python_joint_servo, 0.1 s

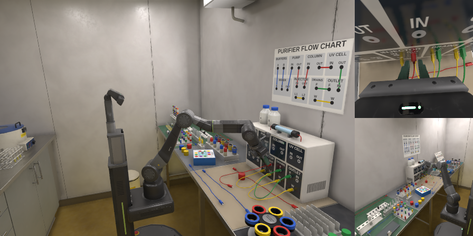R joints 29 40 49 16 63 -31, 671 -354 133, 52 -2 -85, -3 -100 0, 23. Torso joints 306. Base. Camera -112 -1290 683, 26 94 -23, 96 -28 -4
arm.servo_j([0.512, 0.700, 0.852, 0.272, 1.103, -0.541])
arm.gripper.move(0.023)
torso.move(0.306)
base.move(0.000, 0.000, 0.000)

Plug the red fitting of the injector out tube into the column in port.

arm.servo_j([0.524, 0.599, 0.967, 0.237, 1.073, -0.482])
arm.gripper.move(0.026)
